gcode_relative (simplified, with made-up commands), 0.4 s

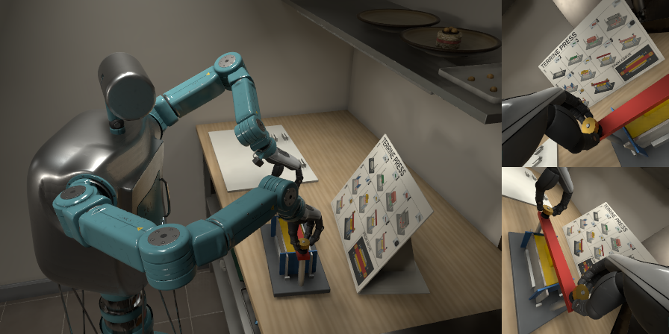R 563 -111 160, 0 0 -100, 70 71 0, 24, tips 14 27 124, 25 66 125, 6 66 125. L 508 135 159, 0 1 -100, -94 -35 -1, 25, tips 16 -25 124, 24 -65 125, 7 -64 126. Base. Camera 545 -1025 893, -11 86 -50, 99 12 0

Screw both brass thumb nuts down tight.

T1 G91 G1 X0.5 Y0.1 Z-0.2 A-0.2 B0.0 C-39.5 S9.3
T2 G91 G1 X-0.2 Y0.0 Z-0.9 A-0.2 B0.2 C-39.6 S9.7
